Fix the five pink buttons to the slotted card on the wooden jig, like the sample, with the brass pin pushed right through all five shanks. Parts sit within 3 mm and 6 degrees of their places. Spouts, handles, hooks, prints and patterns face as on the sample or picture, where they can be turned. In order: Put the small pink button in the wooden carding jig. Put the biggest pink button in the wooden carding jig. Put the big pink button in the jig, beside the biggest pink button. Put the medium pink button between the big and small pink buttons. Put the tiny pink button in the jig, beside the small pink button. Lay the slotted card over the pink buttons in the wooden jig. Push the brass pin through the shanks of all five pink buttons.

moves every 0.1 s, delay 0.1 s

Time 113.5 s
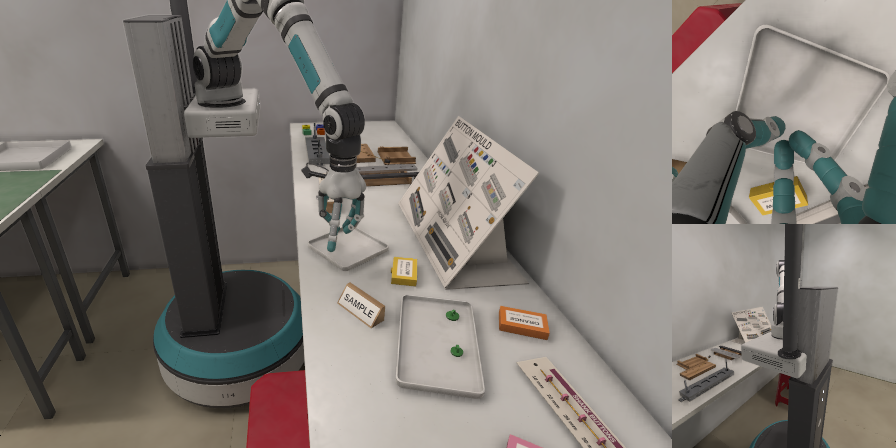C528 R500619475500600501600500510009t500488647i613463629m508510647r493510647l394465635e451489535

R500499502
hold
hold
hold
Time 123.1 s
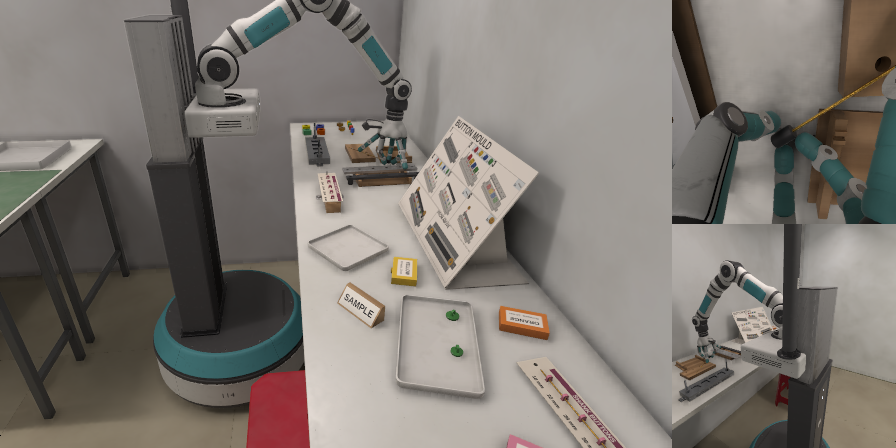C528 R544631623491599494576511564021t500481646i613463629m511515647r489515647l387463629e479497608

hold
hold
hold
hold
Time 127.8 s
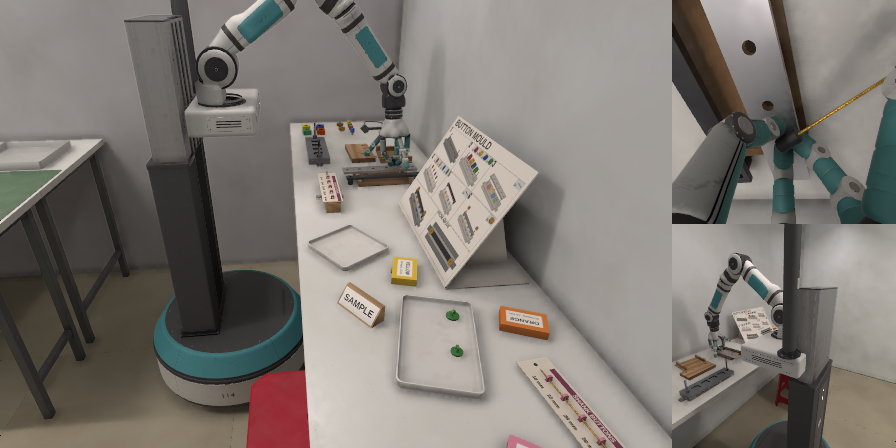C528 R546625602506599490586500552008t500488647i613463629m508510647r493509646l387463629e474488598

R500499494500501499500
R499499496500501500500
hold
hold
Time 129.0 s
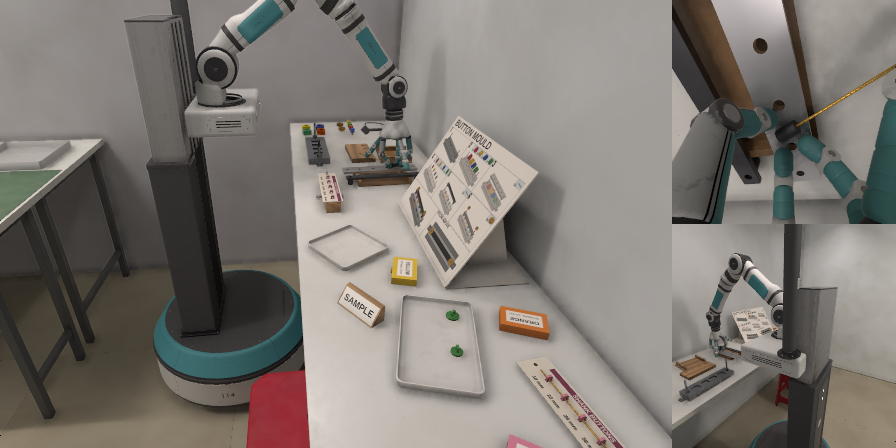C528 R547625601506599489586500551028t500478647i613463629m512518646r487517646l387463629e474488598

R499495499t500501500
R499491499t500505498i498501502m499498500r502498499l502501502
R499488499t500508497i495502505m495493498r504495498l505502504
R498486499502500501500t500508496i494502505m494492497r505494497l506502505
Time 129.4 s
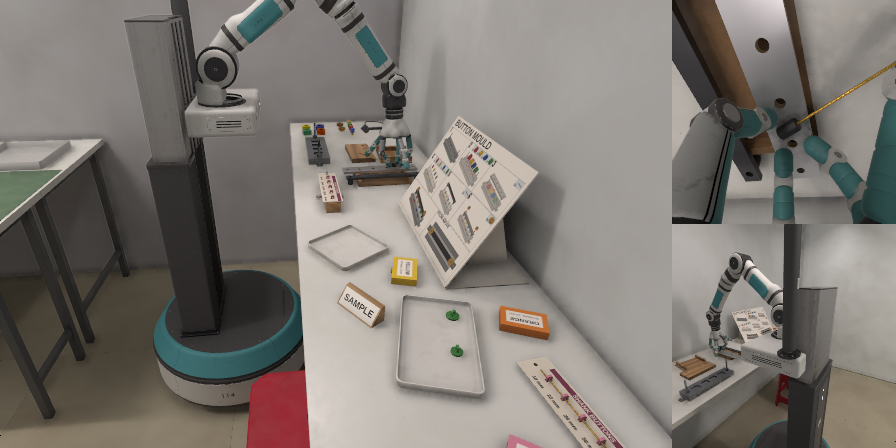C528 R546623601506599489586500551028t500480646i613464630m515520646r488517646l388463630e473486597

R497482497505500503500t500496502i501499499m500500501r499502501l498500498
R496477496507500504500m501502502
R496476496506500504500
R496479496505500503500
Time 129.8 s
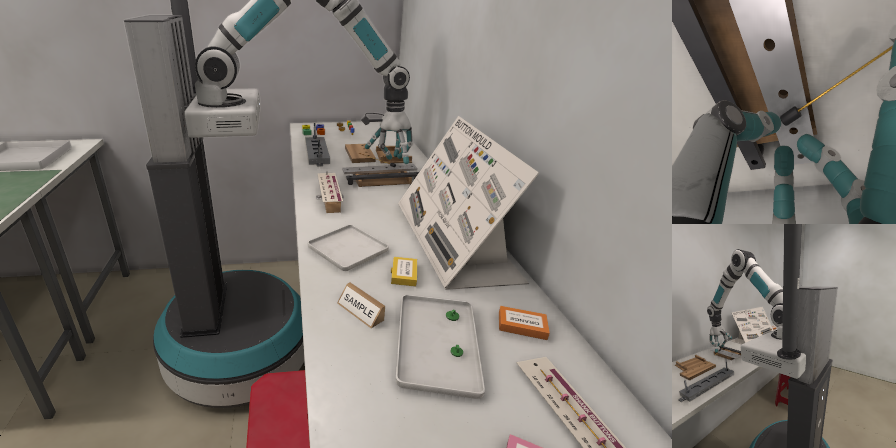C528 R545615600502600496586500551026t500479646i612464630m513518646r488516646l389464630e469482594

R497488498
R498495499
hold
hold
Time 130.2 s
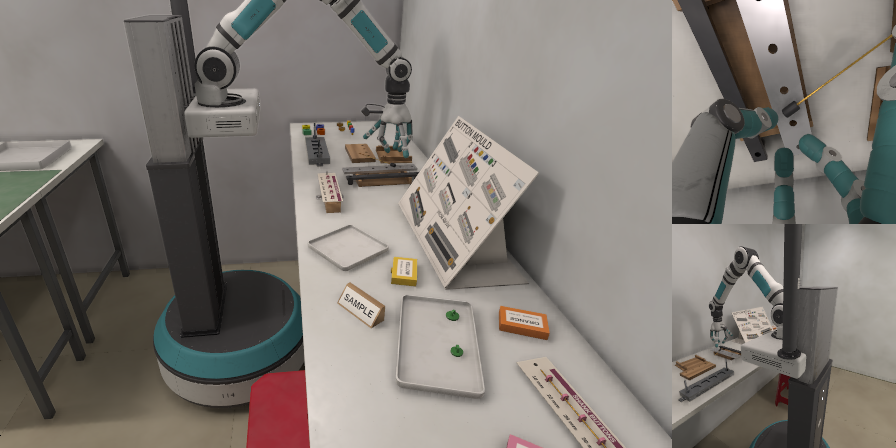C528 R544611600500600500586500551028t500478647i612463630m513518647r488517646l388464629e468481593

Rt500497501m502502501r498503501
Rt500481505m512516505r488516505
Rt500461506m523532506r477531506
Rt500446501m529540503r470541503
Rt500455496m525534498r475534498
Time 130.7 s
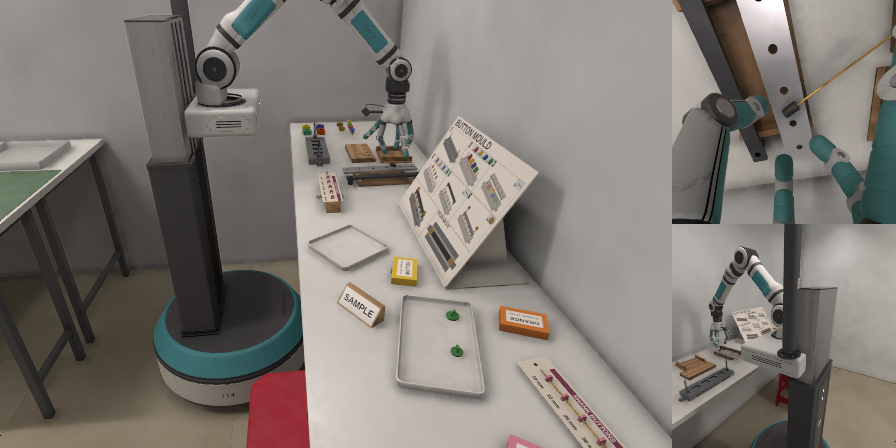C528 R544611600500600500586500551082t500449653i612463630m528539653r472538653l388464629e468481593

Rt500471493m519527493r480527493
Rt500486495m511515494
hold
hold
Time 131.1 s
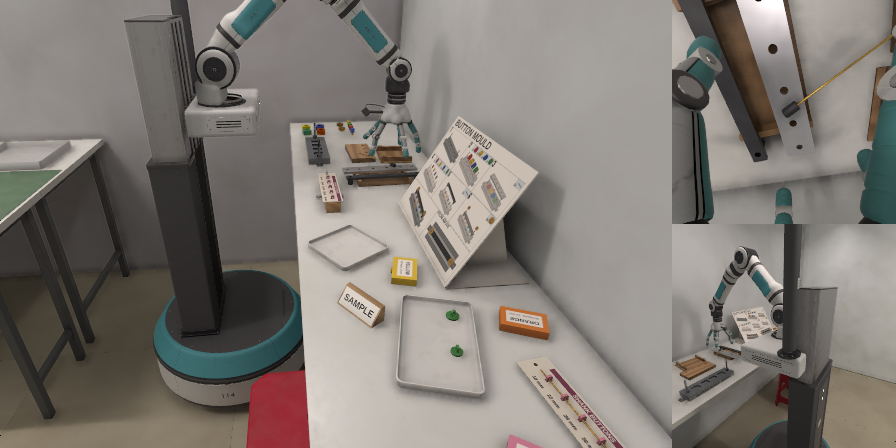C528 R544611600500600500586500551158t500410647i612463630m551571648r448571647l388464629e468481593

Rt500502500m501500499r500500499
Rt500512500m498497500r503497500
Rt500514500m496494500r505494500
Rt500511500m494492500r506492500
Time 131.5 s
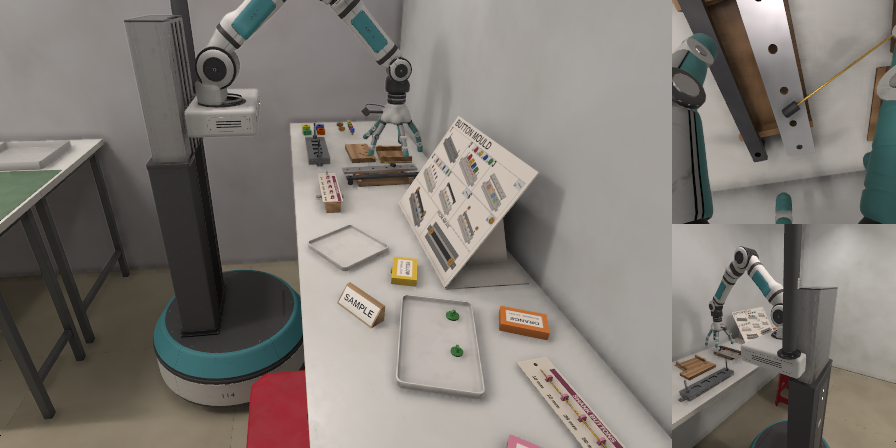C528 R544611600500600500586500551154t500417647i612463630m551570647r449570647l388464629e468481593

Rt500507500m494492500r506492500
Rt500505500m494492500r506492500
Rt500504500m494492500r506492500
Rt500504500m493491500r506491500
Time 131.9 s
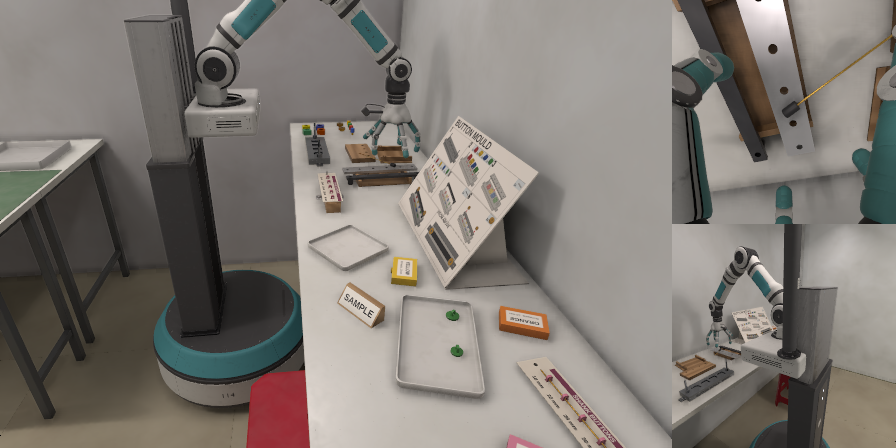C528 R544611600500600500586500551133t500427647i612463630m544561647r456561647l388464629e468481593

Rt500506500m493491500r507491500
Rt500507500m493491500r507491500
Rt500507500m494491500r507491500
Rt500507500m494491500r507490500
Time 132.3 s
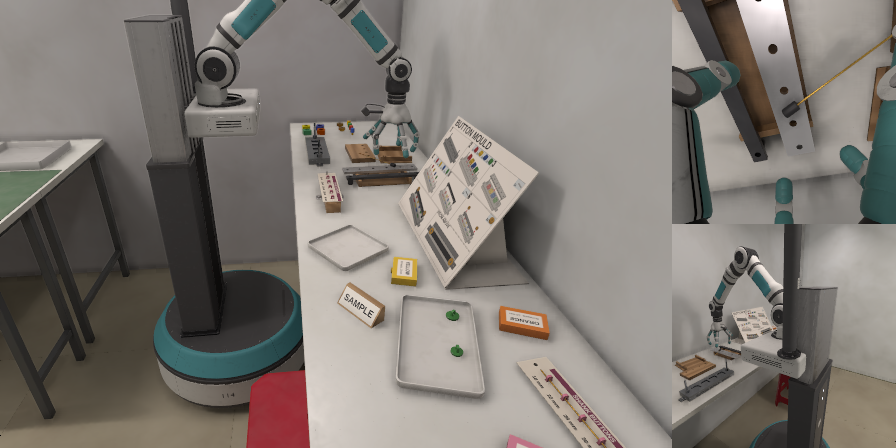C528 R544611600500600500586500551108t500435647i612463630m535549647r465549647l388464629e468481593

Rt500507500m493491500r507490500
Rt500508500m493490500r507490499
Rt500508499m493490495r507490494
Rt500509500m493490491r507491491
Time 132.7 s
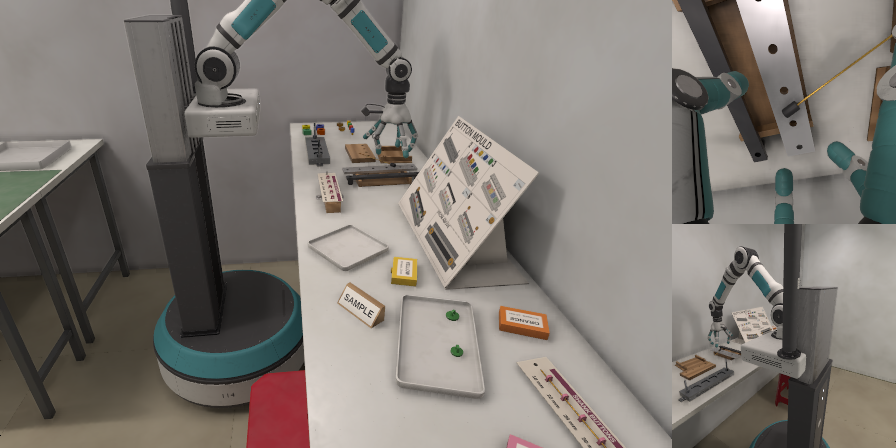C528 R544611600500600500586500551083t500444647i612463630m527538647r473537646l388464629e468481593

Rt500510500m493491488r506491488
Rt500511496m494492490r506492491
Rt500511492m494492494r506492495
Rt500511489m494492497r506491498
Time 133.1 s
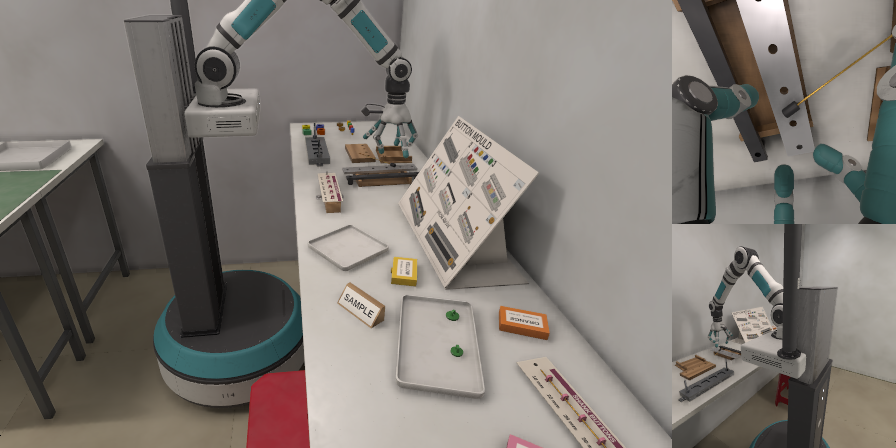C528 R544611600500600500586500551058t500455646i612463630m519527635r481526634l388464629e468481593

Rt500510490m497495499r503495499
Rt500510494m497496500r503496500
Rt500509497m498497500
Rt500507499r502498500
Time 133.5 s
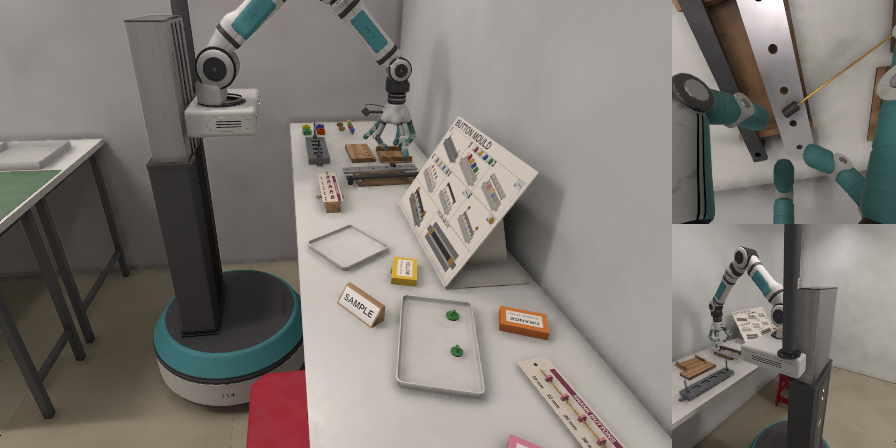C528 R544611600500600500586500551035t500471633i612463630m514519632r486519633l388464629e468481593

Rt500506500
Rt500504500
Rt500502499m499499499r501499499l500500501
Rt500501500m500500501r500500501l499500500
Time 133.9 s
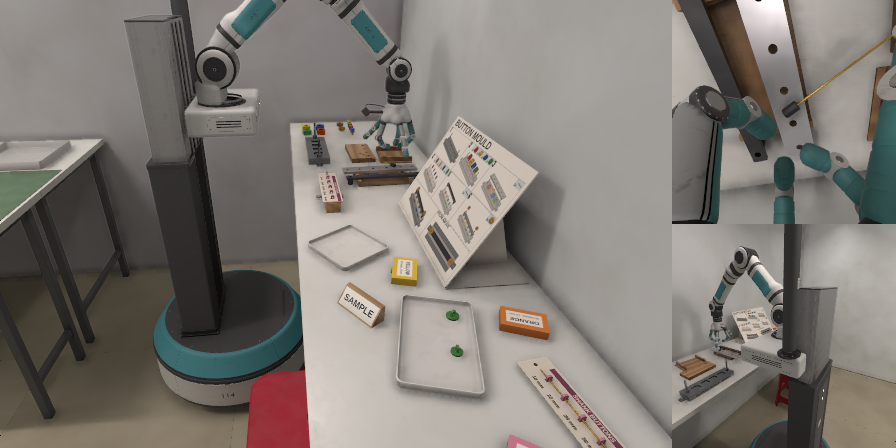C528 R544611600500600500586500551027t500478633i612463630m513517632r488517632l388464629e468481593

Rt500501500m499500500r500499500
Rm500500501r499501500
Rr499500500
R499500499
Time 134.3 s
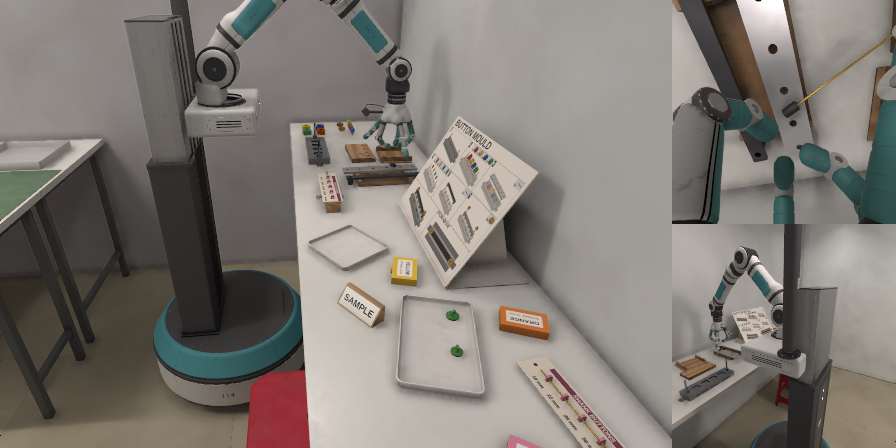C528 R544611600500600500586500551026t500479632i612463630m512517633r488517632l388464630e468481593

hold
R499501499
R499502499r501500500
hold
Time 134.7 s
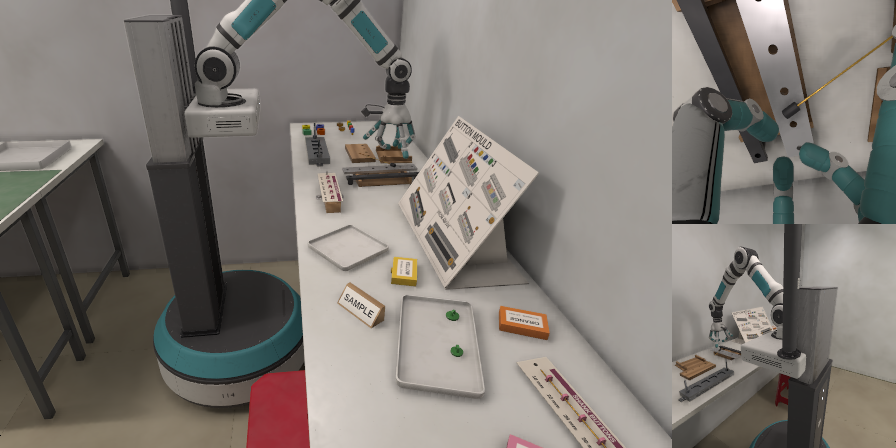C528 R544612599500600500586500551027t500479632i612463630m513517633r487517633l388464630e468481593

R499501500
R499501500
R499502499
R499501499500499500500
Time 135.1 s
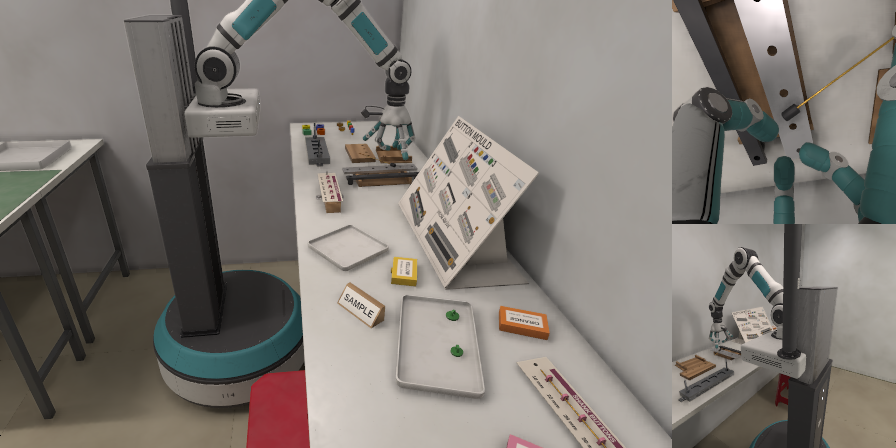C528 R544613600500600500586500551026t500479632i612463630m513517633r488517633l388464630e469481593

R499501499
R499501500
R499502500
hold
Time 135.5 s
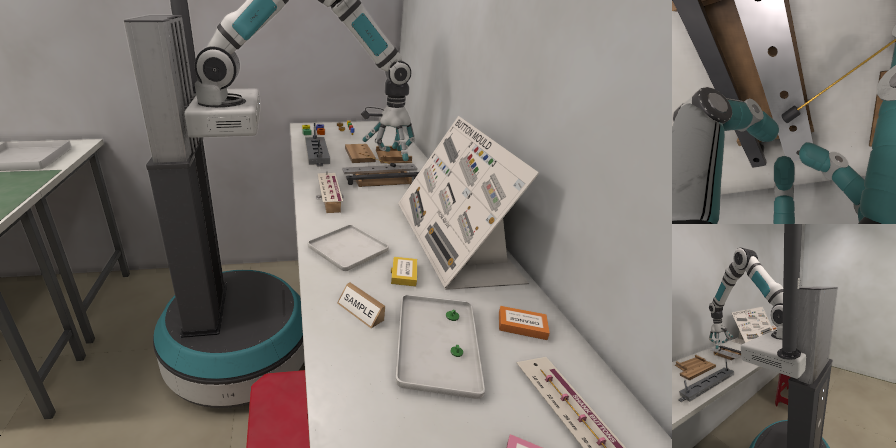C528 R544614600500600499586500551026t500479632i612463630m513517633r488517633l388464630e469482593

R499501499
R499502499500499500500
R499502499
R499501499
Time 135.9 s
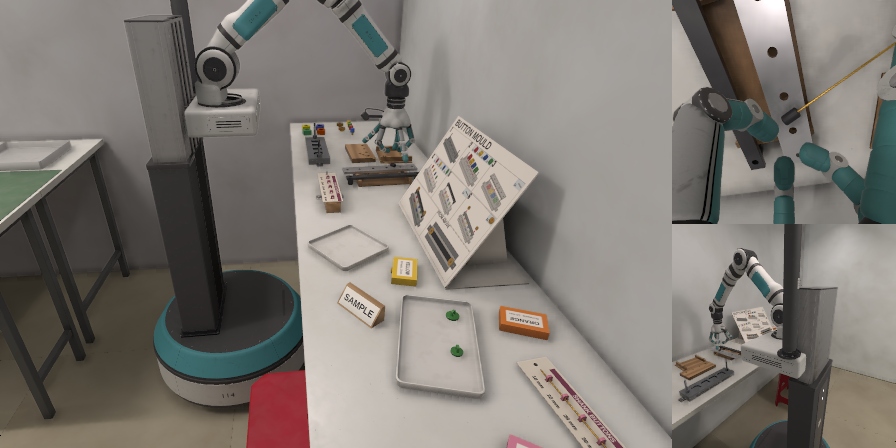C528 R544615600500600499585500552026t500479632i612463630m513517633r488517633l388464630e470482593

R499501499
R499502499501499500500
R499502500
R499501500
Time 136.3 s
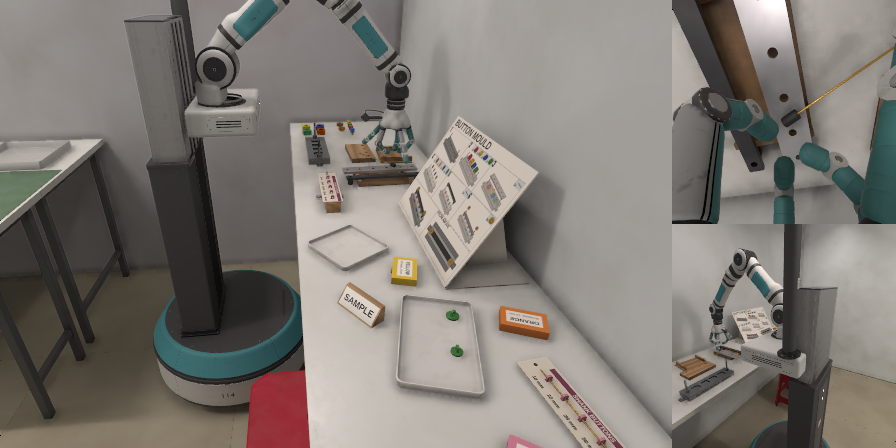C528 R544616600500600500585500553026t500479632i612463630m513517633r488517633l388464630e470483593

R499501500
R499501499
R499502499
hold
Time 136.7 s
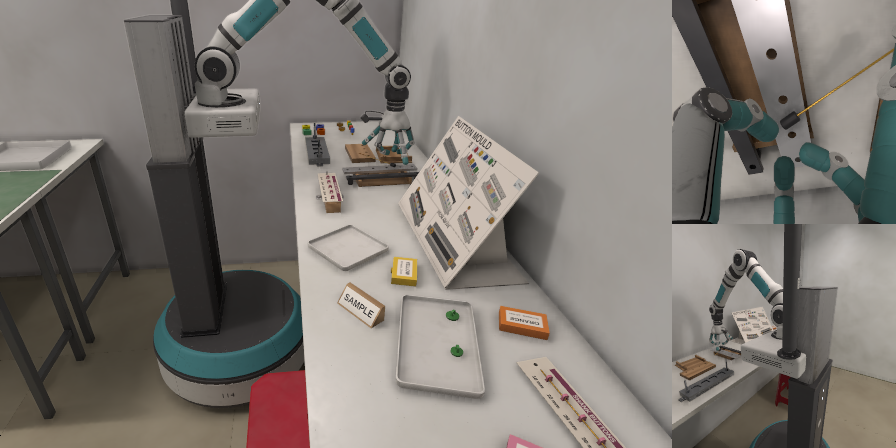C528 R544617600500600500585500553026t500479632i612463630m513517633r488517633l388464630e471483593

R499501499500499500500
R499501499
R499502500
R499502500
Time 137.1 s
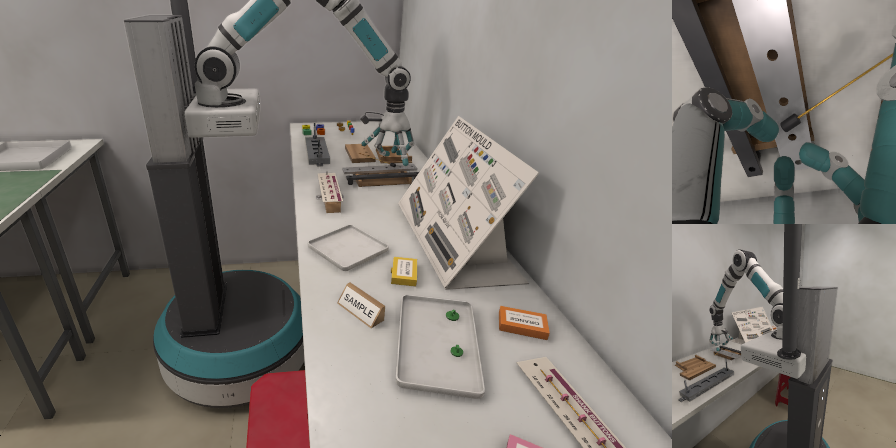C528 R544618600500600500584500554026t500479632i612463630m513517633r488517633l388464630e471484593

hold
R499501499
R499501499
R499501499
